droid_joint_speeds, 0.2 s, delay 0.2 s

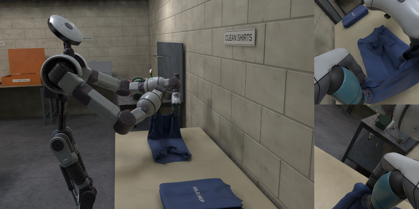R joints 54 15 -53 91 71 -74 -34, 606 158 186, -2 8 -100, 0 100 8, 1, tips 19 46 152, 25 68 154, 6 68 154. L joints 65 30 -51 68 85 -84 -63, 767 159 191, 0 9 -100, 0 100 9, 0, tips 20 -48 152, 25 -70 154, 6 -67 152. Torso joints 568. Base. Camera 344 -2078 774, 12 97 -22, 99 -13 -3

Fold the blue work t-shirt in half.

[0.01, -0.01, -0.01, -0.01, -0.01, 0.00, 0.01, 1.00, 0.000, 0.000, 0.000, 0.000, 0.000, 0.000, 0.000, 0.000, 0.000, -0.01, 0.01, 0.01, 0.00, 0.01, 0.00, -0.02, 1.00, 0.000, 0.000, 0.000, 0.000, 0.000, 0.000, 0.000, 0.000, 0.000, 0.000, 0.000, -0.081, 0.00]
